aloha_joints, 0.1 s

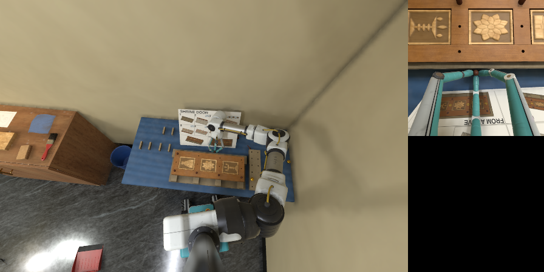R joints 65 36 -94 90 88 -78 7, 471 -150 55, -34 9 -94, 66 73 -17, 9, tips 0 -15 199, 11 7 200, -5 3 199. Torso joints 532. Base. Camera 37 -16 1235, 43 -5 -90, -13 -99 0
[1.126, 0.624, -1.648, 1.566, 1.542, -1.367, 0.120, 0.05, 0.000, -0.015, 0.199, 0.011, 0.007, 0.200, -0.005, 0.003, 0.199, 0.532, 0.000, 0.000, 0.000]

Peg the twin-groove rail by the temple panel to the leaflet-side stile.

[1.160, 0.648, -1.627, 1.616, 1.566, -1.409, 0.144, 0.03, 0.000, -0.013, 0.198, 0.008, 0.005, 0.199, -0.003, 0.002, 0.199, 0.532, 0.000, 0.000, 0.000]
